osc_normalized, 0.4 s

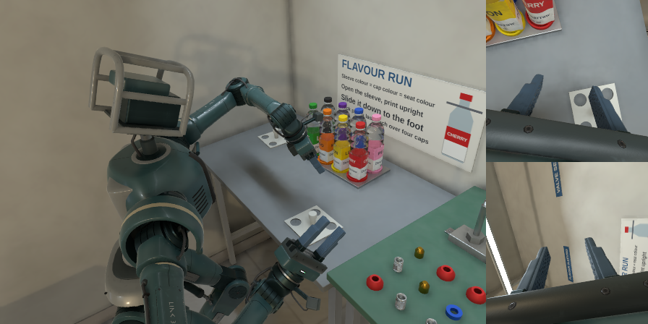R 411 -275 256, 75 17 63, 62 14 -77, 50. L 499 111 163, 47 2 -88, -3 -100 -3, 66. Base. Camera 224 -805 788, 4 85 -53, 98 -12 -13

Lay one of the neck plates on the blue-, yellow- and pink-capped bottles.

[0.000, 0.000, 0.000, 0.000, 0.000, 0.000, 0.09, -0.223, -0.417, -0.314, -0.008, -0.121, 0.144, -0.19, 0.000, 0.000, 0.000]
